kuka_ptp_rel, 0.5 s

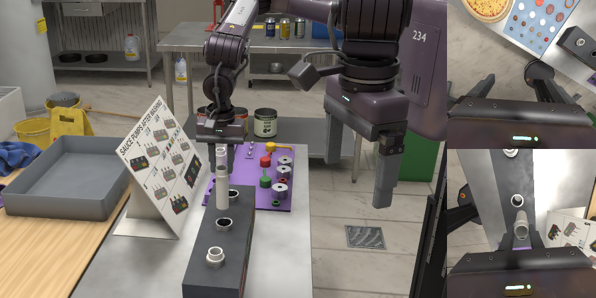R joints 105 36 -115 100 -73 9 -91, 486 -168 1054, 0 0 -100, 90 -44 0, 30. L joints -18 139 27 99 -81 45 123, 457 344 1297, 0 0 -100, 0 -100 0, 110. Torso joints 862. Base. Camera 774 817 1601, -26 -86 -44, -96 29 -2

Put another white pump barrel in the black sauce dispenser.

R: PTP_REL {A1 1.27, A2 -7.72, A3 -1.85, A4 -3.63, A5 2.54, A6 2.93, A7 4.11}
R: GRIP(23.9)
L: PTP_REL {A1 0.10, A2 0.09, A3 0.07, A4 0.03, A5 -0.10, A6 0.09, A7 0.04}
